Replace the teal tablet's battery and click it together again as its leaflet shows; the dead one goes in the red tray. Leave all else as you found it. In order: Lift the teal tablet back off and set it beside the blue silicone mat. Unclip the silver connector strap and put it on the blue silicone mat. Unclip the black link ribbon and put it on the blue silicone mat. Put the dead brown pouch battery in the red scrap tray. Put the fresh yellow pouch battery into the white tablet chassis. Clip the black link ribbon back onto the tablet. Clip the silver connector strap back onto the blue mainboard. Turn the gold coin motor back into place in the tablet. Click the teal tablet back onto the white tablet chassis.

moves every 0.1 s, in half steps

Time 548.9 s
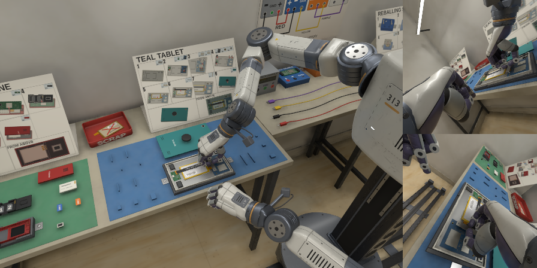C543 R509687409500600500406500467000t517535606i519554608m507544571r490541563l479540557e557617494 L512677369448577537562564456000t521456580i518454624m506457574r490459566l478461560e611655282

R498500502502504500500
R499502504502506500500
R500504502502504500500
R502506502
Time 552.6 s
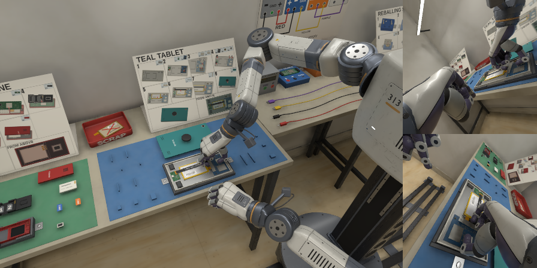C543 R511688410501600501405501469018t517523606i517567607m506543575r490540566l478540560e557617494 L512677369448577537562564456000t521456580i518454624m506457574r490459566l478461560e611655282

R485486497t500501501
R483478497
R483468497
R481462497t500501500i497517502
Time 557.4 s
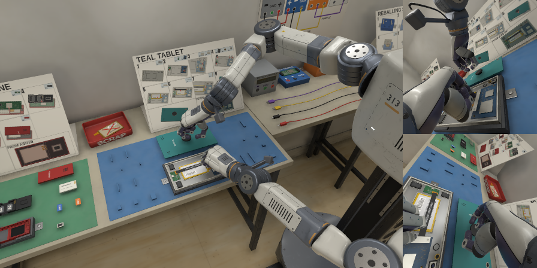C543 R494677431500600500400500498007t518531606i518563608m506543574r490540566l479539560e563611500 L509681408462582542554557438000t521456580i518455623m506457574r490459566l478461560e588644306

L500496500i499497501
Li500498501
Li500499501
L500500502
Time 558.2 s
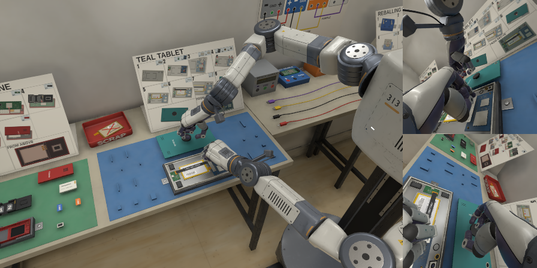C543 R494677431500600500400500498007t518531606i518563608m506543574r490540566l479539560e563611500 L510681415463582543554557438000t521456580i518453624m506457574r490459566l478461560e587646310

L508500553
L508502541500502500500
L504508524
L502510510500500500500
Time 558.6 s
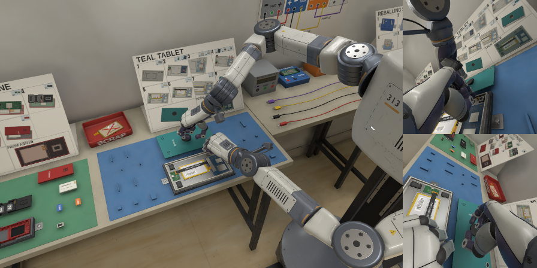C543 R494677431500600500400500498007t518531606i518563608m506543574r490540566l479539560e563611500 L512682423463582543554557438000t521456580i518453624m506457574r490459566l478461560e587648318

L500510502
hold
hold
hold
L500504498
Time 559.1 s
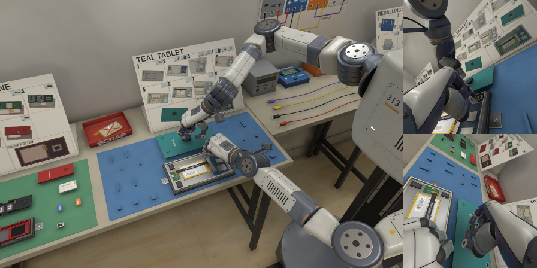C543 R494677431500600500400500498007t518531606i518563608m506543574r490540566l479539560e563611500 L512683423463582543554557438000t521456580i518453624m506457574r490459566l478461560e587648318

L498510498
L498512498
L500508500
L500504498
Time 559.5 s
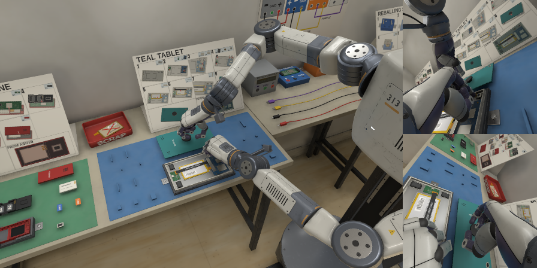C543 R494677431500600500400500498007t518531606i518563608m506543574r490540566l479539560e563611500 L511684422463582543554557438000t521456580i518453624m506457574r490459566l478461560e588649319

L499504496
L499504492
L498502490i499498500
L498502490
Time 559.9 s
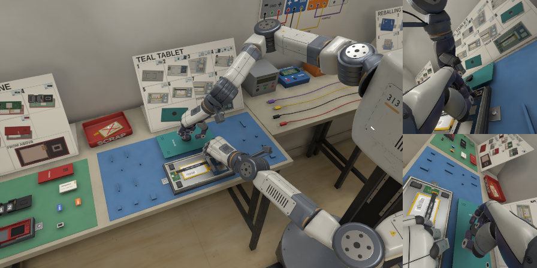C543 R494677431500600500400500498007t518531606i518563608m506543574r490540566l479539560e563611500 L511685421463583543554556438000t521456580i517453624m506457574r490459566l478461560e588649318

L500500490
L501500492
L499500494i500498501
hold
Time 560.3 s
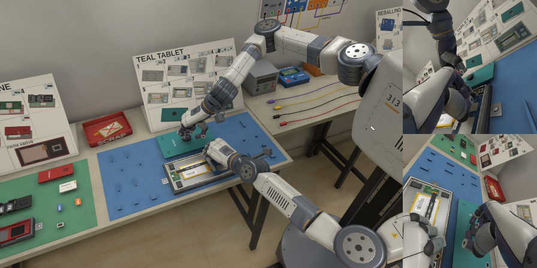C543 R494677431500600500400500498007t518531606i518563608m506543574r490540566l479539560e563611500 L511685419463582543554557438000t521456580i517453624m506457574r490459566l478461560e588649316

hold
hold
L500494500
L501488504
L503490514
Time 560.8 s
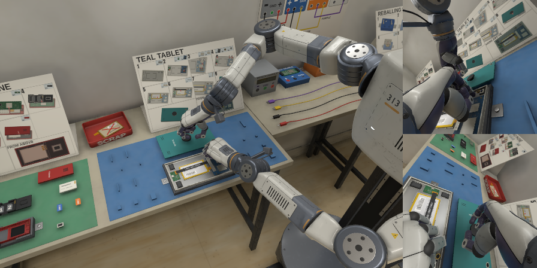C543 R494677431500600500400500498007t518531606i518563608m506543574r490540566l479539560e563611500 L511684419463583543554556438000t521456580i517452625m506457574r490459566l478461560e588648316

L504496522
L503504516
L501508506
L500510500
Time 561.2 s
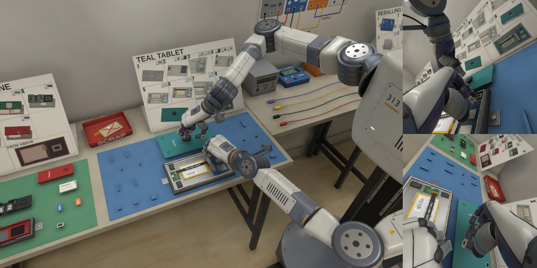C543 R494677431500600500400500498007t518531606i518563608m506543574r490540566l479539560e563611500 L512684422463583543554556438000t521456580i517452625m506457574r490459566l478461560e588649319

L502508500
L502506500
Li500501500
hold
Li500502499
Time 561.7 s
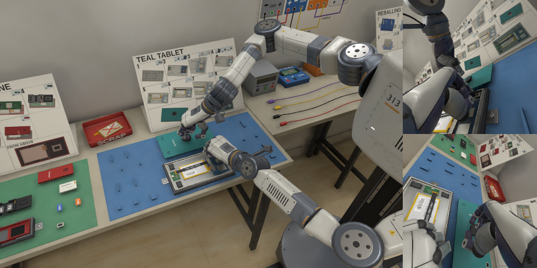C543 R494677431500600500400500498007t518531606i518563608m506543574r490540566l479539560e563611500 L512685422463582543554557438000t521456580i517451625m506457574r490459566l478461560e588649319

hold
L500504498i500503499
L499504494i500505499
L499504492
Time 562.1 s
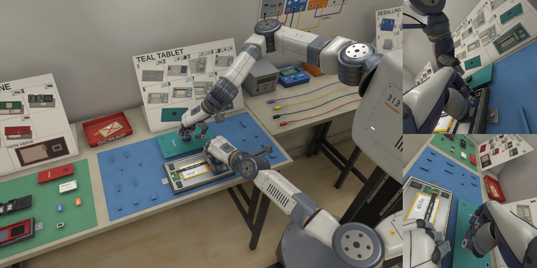C543 R494677431500600500400500498007t518531606i518563608m506543574r490540566l479539560e563611500 L512685422463582543554557438000t521456580i517452625m506457574r490459566l478461560e588649318

L498504490i500503499
L498502490
L498502488
L498502490
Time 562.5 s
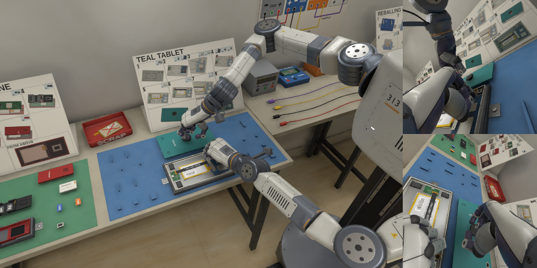C543 R494677431500600500400500498007t518531606i518563608m506543574r490540566l479539560e563611500 L512685420463583543554557438000t521456580i517453624m506457574r490459566l478461560e588649317

L499502494i499500500
hold
hold
hold
L494498499i500501500
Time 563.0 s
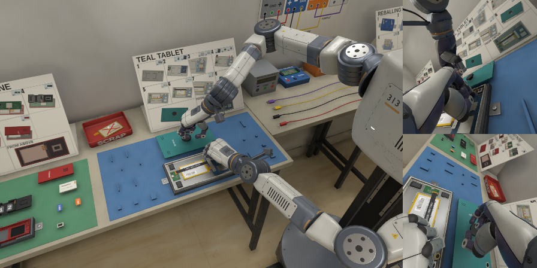C543 R494677431500600500400500498007t518531606i518563608m506543574r490540566l479539560e563611500 L511685419463583543554557438000t521456580i517452625m506457574r490459566l478461560e588649316

L488494500
L487496508
L488500514
L494502513i500499500
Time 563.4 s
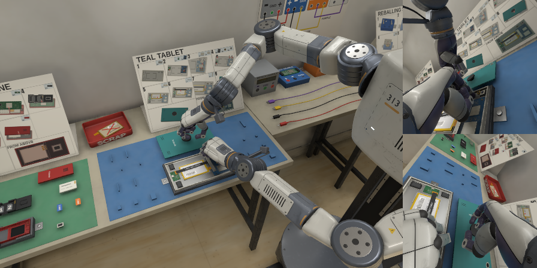C543 R493677431500600500400500498007t518531606i518563608m506543574r490540566l479539560e563611500 L509685421463583543554556438000t521456580i517454624m506457574r490459566l478461560e586647318

L499504508i500498501
L503504506
L507502503
L506502499i499498501
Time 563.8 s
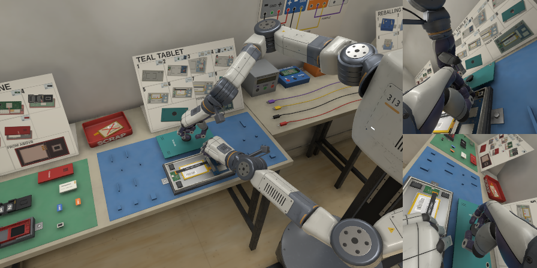C543 R494677431500600500400500498007t518531606i518563608m506543574r490540566l479539560e563611500 L510685422463583543554556438000t521456580i518452625m506457574r490459566l478461560e587647319

L503502495
L503502493
L503500493
L503500493
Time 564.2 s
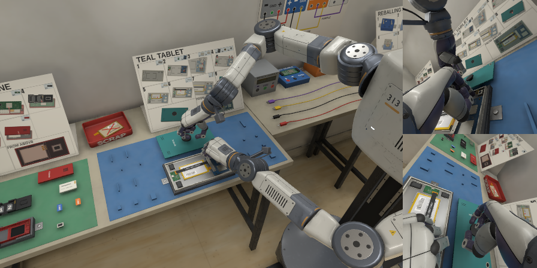C543 R494677431500600500400500498007t518531606i518563608m506543574r490540566l479539560e563611500 L510685421463582543554557438000t521456580i517450625m506457574r490459566l478461560e587648318

L503502493
Li500501500
L502500498i500502499
hold
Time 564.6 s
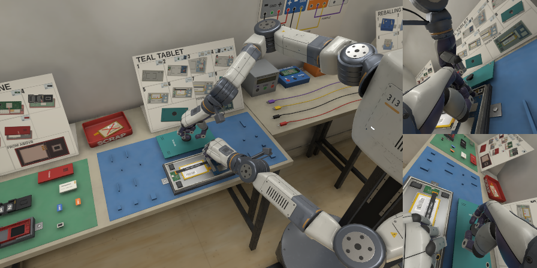C543 R494677431500600500400500498007t518531606i518563608m506543574r490540566l479539560e563611500 L511685420463583543554556438000t521456580i517453624m506457574r490459566l478461560e588648317

hold
L494498501
L490496502
L491498506
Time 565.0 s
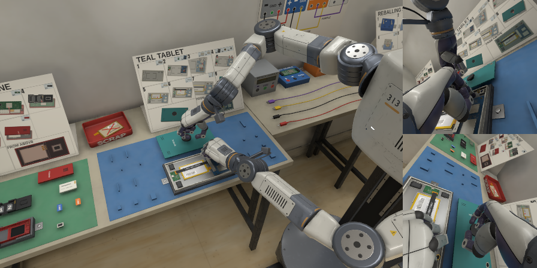C543 R494677431500600500400500498007t518531606i518563608m506543574r490540566l479539560e563611500 L510685420463583543554556438000t521456580i518455624m506457574r490459566l478461560e587647317

L492500512
L498502511
L501506508
L505504505
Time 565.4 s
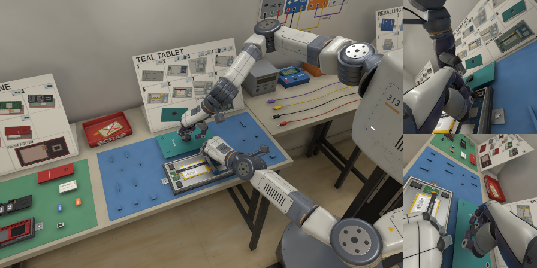C543 R494677431500600500400500498007t518531606i518563608m506543574r490540566l479539560e563611500 L509685422463582543554557438000t521456580i518455624m506457574r490459566l478461560e586647319

L507504503
Li499497501
Li499497501
Li499497501
Li499497501
hold
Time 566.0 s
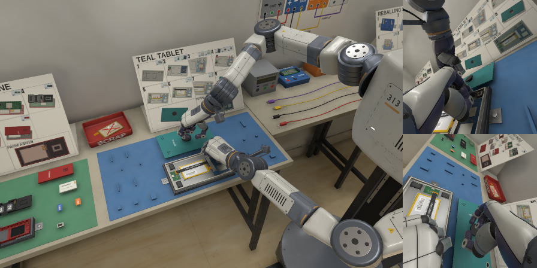C543 R494677431500600500400500498007t518531606i518563608m506543574r490540566l479539560e563611500 L510685422463582543554557438000t521456580i517452625m506457574r490459566l478461560e587648319

hold
L502502500i500499500
L502502498
L501500496
L503500495i500501500
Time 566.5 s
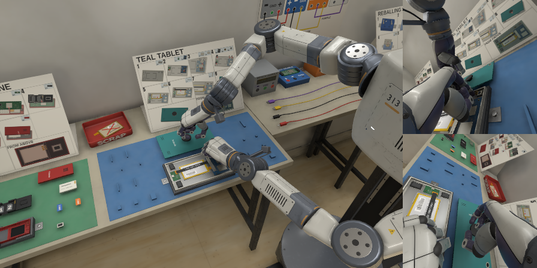C543 R494677431500600500400500498007t518531606i518563608m506543574r490540566l479539560e563611500 L510685422463583543554556438000t521456580i517449625m506457574r490459566l478461560e587648319

hold
L502502498i500502499
Li500502499
Li500502499
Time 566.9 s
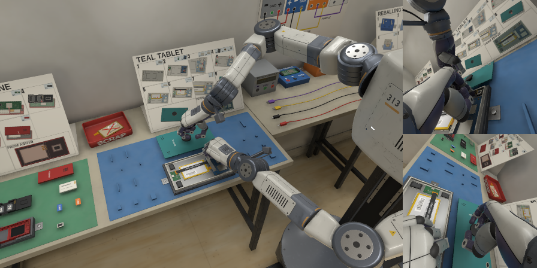C543 R494677431500600500400500498007t518531606i518563608m506543574r490540566l479539560e563611500 L511685421463582543554557438000t521456580i517450625m506457574r490459566l478461560e588649318

Li500503499
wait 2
Li501503499
Li500500501
hold
Li500502499
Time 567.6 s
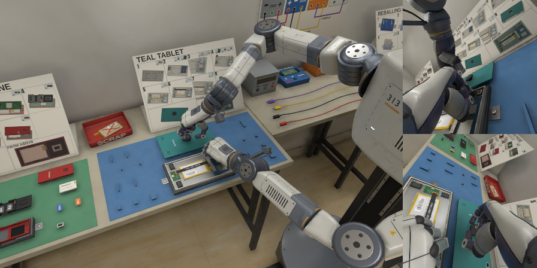C543 R494677431500600500400500498007t518531606i518563608m506543574r490540566l479539560e563611500 L511685421463582543554557438000t521456580i517450625m506457574r490459566l478461560e588649318

L500500500i501505498
L500500498
L501502496i500501500
L503502495i500502499
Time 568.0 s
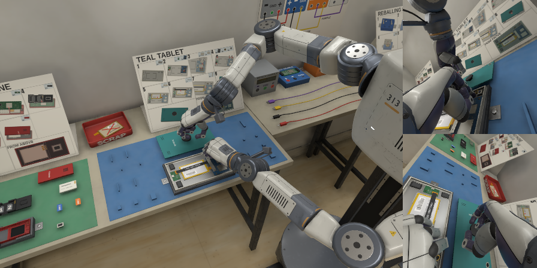C543 R494677431500600500400500498007t518531606i518563608m506543574r490540566l479539560e563611500 L511685421463582543554557438000t521456580i518454624m506457574r490459566l478461560e588649317

L503502495i500501500
L503502495i500501500
hold
L502502498i499500500
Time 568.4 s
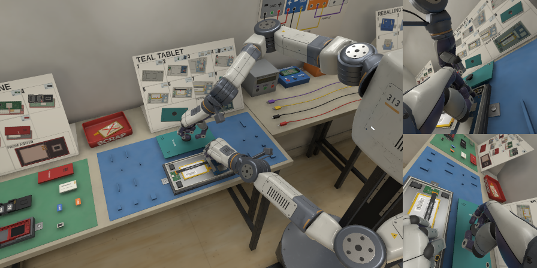C543 R494677431500600500400500498007t518531606i518563608m506543574r490540566l479539560e563611500 L512685420463582543554557438000t521456580i517453624m506457574r490459566l478461560e588649316

Li500501500
hold
hold
L494498499
L487494498
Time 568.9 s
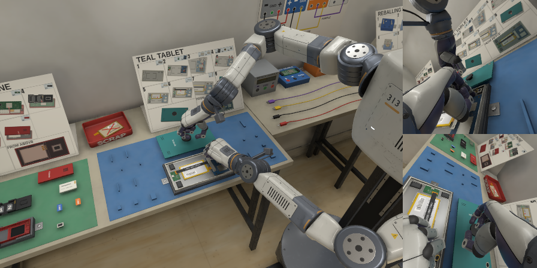C543 R494677431500600500400500498007t518531606i518563608m506543574r490540566l479539560e563611500 L511685420463583543554556438000t521456580i517453624m506457574r490459566l478461560e588649316

L487496505
L488498514
L493500516
L498504513i500499500
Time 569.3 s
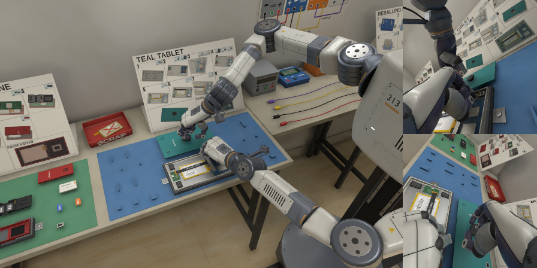C543 R494677431500600500400500498007t518531606i518563608m506543574r490540566l479539560e563611500 L509685421463583543554556438000t521456580i517454624m506457574r490459566l478461560e586647319

L503504508
L507504503i500498501
L506504499i499497501
L506502497i499497501
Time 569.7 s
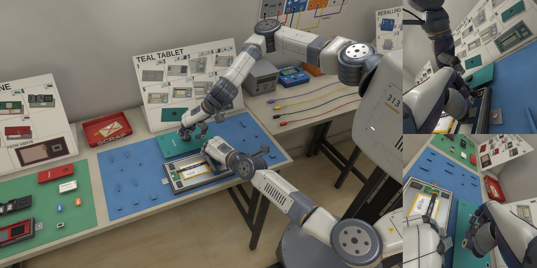C543 R494677431500600500400500498007t518531606i518563608m506543574r490540566l479539560e563611500 L510685422463582543554557438000t521456580i517451625m506457574r490459566l478461560e587648319

L503502493i500501500
L503502493
hold
hold
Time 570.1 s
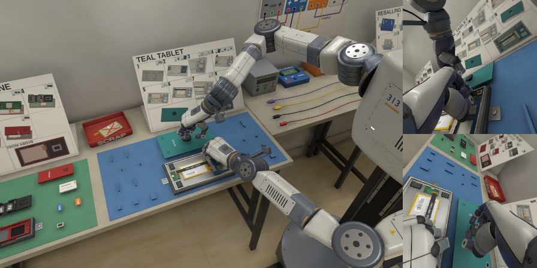C543 R494677431500600500400500498007t518531606i518563608m506543574r490540566l479539560e563611500 L511685421463582543554557438000t521456580i517450625m506457574r490459566l478461560e587648318

Li500503499
hold
hold
Li500503499
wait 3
L498498498
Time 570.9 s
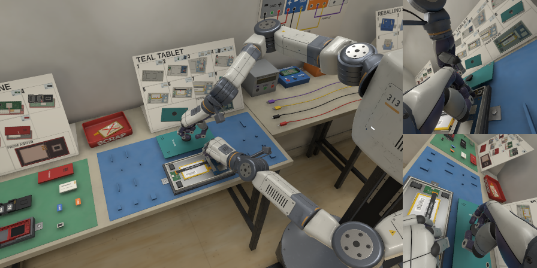C543 R494677431500600500400500498007t518531606i518563608m506543574r490540566l479539560e563611500 L511685421463582543554557438000t521456580i517452624m506457574r490459566l478461560e587648318

L496494499i500502499
L498492502
L503492506i500499500
L510494510
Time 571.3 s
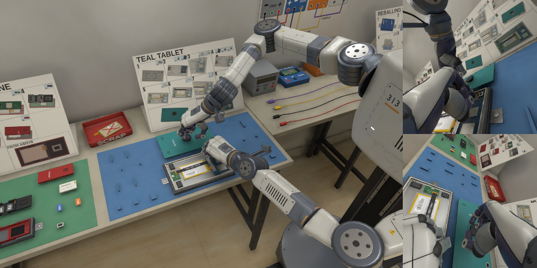C543 R493677431500600500400500498007t518531606i518563608m506543574r490540566l479539560e563611500 L511684422463583543554556438000t521456580i518454624m506457574r490459566l478461560e587648318

L512500512i500499500
L508504509i500501500
L503508504
L500506500i500499501
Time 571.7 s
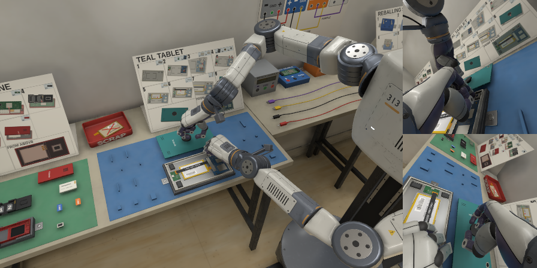C543 R494677431500600500400500498007t518531606i518563608m506543574r490540566l479539560e563611500 L512685423463582543554557438000t521456580i517453624m506457574r490459566l478461560e588650319

hold
hold
Li500499500
hold
L500504498i499498501
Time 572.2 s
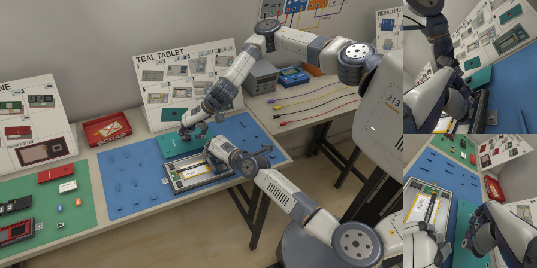C543 R494677431500600500400500498007t518531606i518563608m506543574r490540566l479539560e563611500 L512685423463582543554557438000t521456580i518454624m506457574r490459566l478461560e588650319

L499504496
L499504494i499497501
L499504494
L499504494
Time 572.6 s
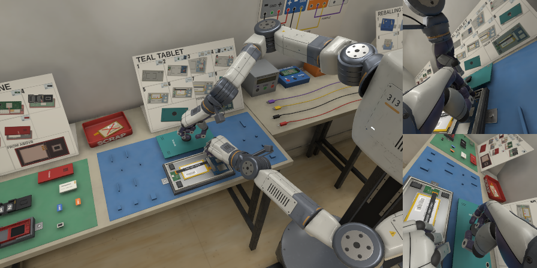C543 R494677431500600500400500498007t518531606i518563608m506543574r490540566l479539560e563611500 L512685422463582543554557438000t521456580i517450625m506457574r490459566l478461560e588650318

Li500501500
L499502496
Li500502499
Li500502499
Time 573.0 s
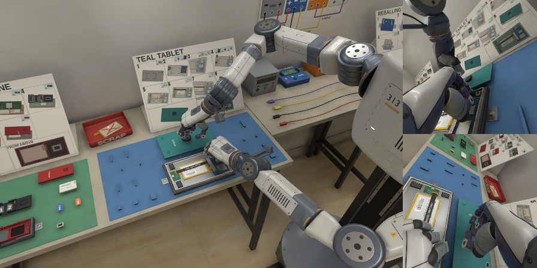C543 R494677431500600500400500498007t518531606i518563608m506543574r490540566l479539560e563611500 L512685421463582543554557438000t521456580i517450625m506457574r490459566l478461560e588650318

Li500502499
Li500504499
hold
L496498501i501505499
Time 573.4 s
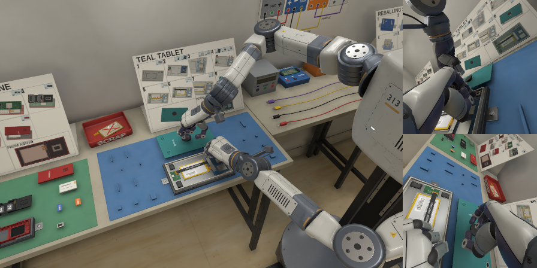C543 R494677431500600500400500498007t518531606i518563608m506543574r490540566l479539560e563611500 L512685421463582543554557438000t521456580i517451625m506457574r490459566l478461560e588650318

L492494501i500502499
L486496503
L484500501i500498501
L488504500i500499501
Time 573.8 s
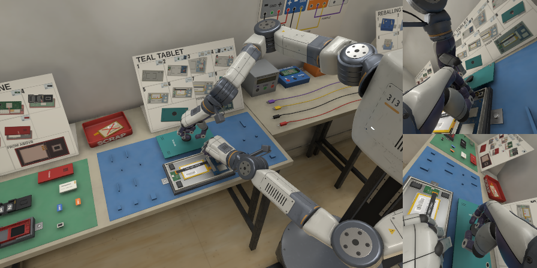C543 R494677431500600500400500498007t518531606i518563608m506543574r490540566l479539560e563611500 L510684422463583543554556438000t521456580i517454624m506457574r490459566l478461560e587647319

L496506503
L503506506i500499500
L507504505
L508502501
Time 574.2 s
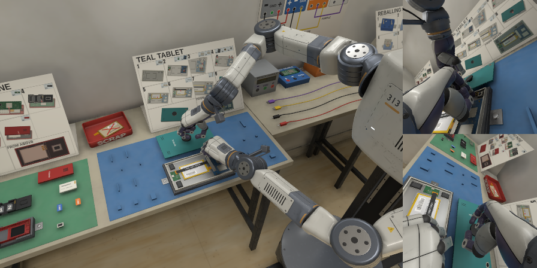C543 R494677431500600500400500498007t518531606i518563608m506543574r490540566l479539560e563611500 L510685422463583543554557438000t521456580i518452624m506457574r490459566l478461560e587648319

L508502497i499498501
L505502495i499497501
L505502495i499499500
Li500504499
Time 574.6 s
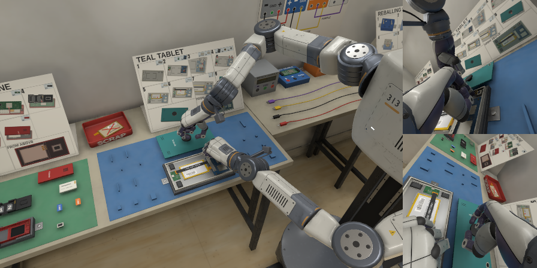C543 R494677431500600500400500498007t518531606i518563608m506543574r490540566l479539560e563611500 L511685421463582543554557438000t521456580i517449625m506457574r490459566l478461560e588649318

Li500504499
Li500503499
Li500503499
Li500503499
L496500499
L491498498
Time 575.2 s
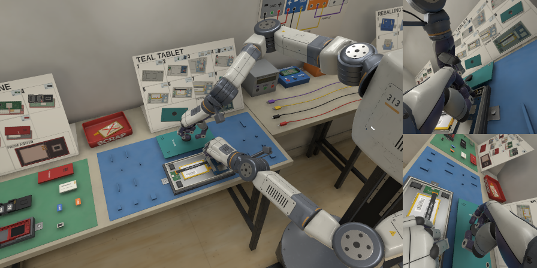C543 R494677431500600500400500498007t518531606i518563608m506543574r490540566l479539560e563611500 L511685421463582543554557438000t521456580i517452625m506457574r490459566l478461560e588649318

L488500502
L491500508
L498502509
L503502506i500498501
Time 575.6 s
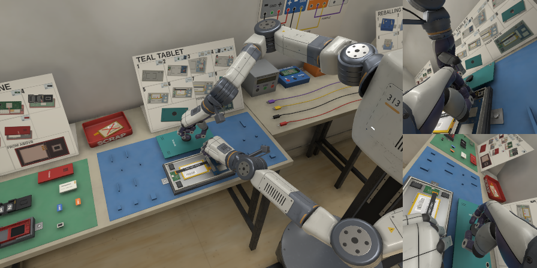C543 R494677431500600500400500498007t518531606i518563608m506543574r490540566l479539560e563611500 L510685422463583543554556438000t521456580i518455624m506457574r490459566l478461560e587647319

L506502501i499498501
L506502499
L504502497i500499500
L504502497i500499500
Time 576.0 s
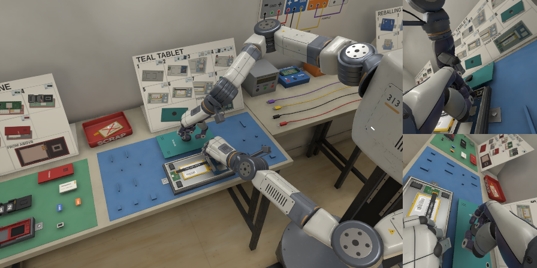C543 R494677431500600500400500498007t518531606i518563608m506543574r490540566l479539560e563611500 L511685422463583543554556438000t521456580i517452625m506457574r490459566l478461560e587648319

Li500501500
Li500501500
Li499498501
Li500502499
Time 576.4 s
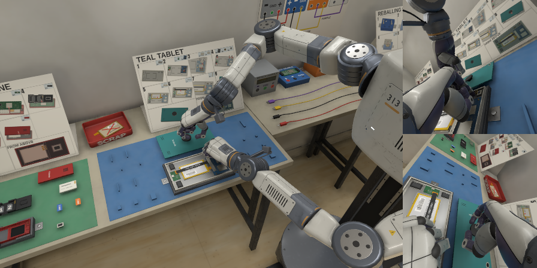C543 R494677431500600500400500498007t518531606i518563608m506543574r490540566l479539560e563611500 L511685421463582543554557438000t521456580i517451625m506457574r490459566l478461560e588649318

hold
Rt499494500i499506499 L500500500
Rt499488501i499511500 L496496499i500499500
L493486495i500501500
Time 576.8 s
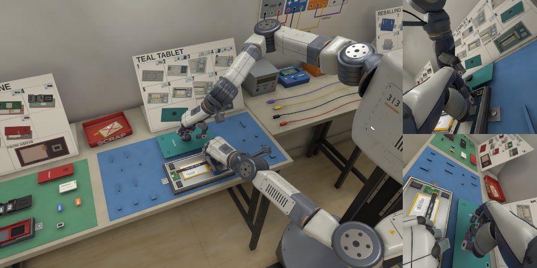C543 R494677431500600500400500498015t517526606i517568608m506543574r490540566l479539560e563611500 L511685421463583543554556438000t521456580i518454624m506457574r490459566l478461560e587648318

Rt499493500i499506500 L495464493500496502500
L498448488502494502500i500499501
L502456457502490502500i500498501
R502500500500498500500i500501500 L502472422503488504500
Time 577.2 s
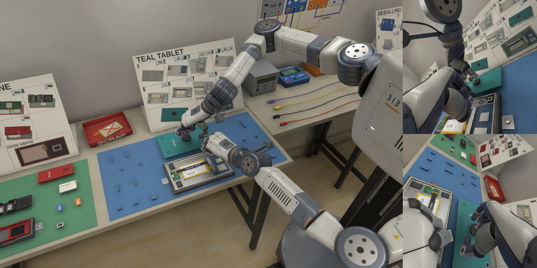C543 R494677431500600500400500498024t516519607i516574608m506543574r490540566l479539560e563611500 L510676417460582542556558441000t521456580i518454624m506457574r490459566l478461560e588648313

R509500496500494500500 L502492402505488503500
R521500492500490500500 L502502398505488503500
R541500488500484500500 L502506398503488504500e551528434
R558502485500476500500 L503508398503488504500e554524437
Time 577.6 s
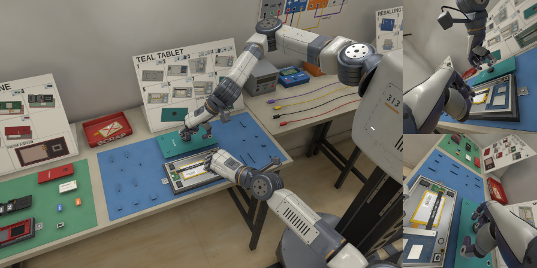C543 R498677430500600500400500490025t516519606i517575608m506543574r490540566l479539560e565610502 L510676395454579540560561448000t521456580i518452624m506457574r490459566l478461560e598654298

R570506481500470500500 L504508402503488504500e552516440
R570512481500470500500 L503508406503488504500e547510447
R550524485500474500500 L502508422503492504500
R531534490500478498500 L501506439503494504500
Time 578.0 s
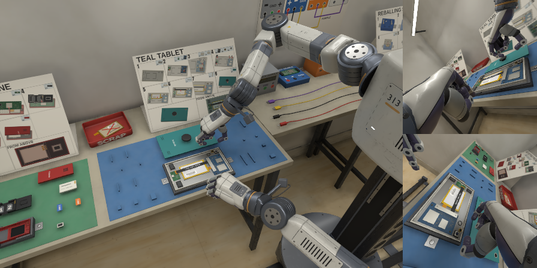C543 R512680426499600500405500469025t516519606i517575608m506543574r490540566l479539560e571608506 L512677375449577538562563454000t521456580i518452624m506457574r490459566l478461560e608656286

R513532495500484498500 L499504460502494502500
R506522499500490500500 L499504474
R502510500 L500500488
hold
